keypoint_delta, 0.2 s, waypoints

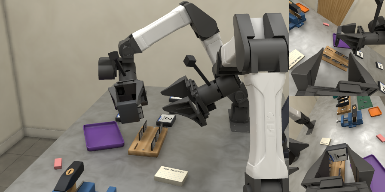R -58 359 918, 6 51 -86, -99 14 1, 54. L 51 346 910, -88 47 10, -2 -24 97, 75. Camera 512, -1 34 94, 100 3 0

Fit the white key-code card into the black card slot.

R501478495487529516507507505 L516483501501498503499500503
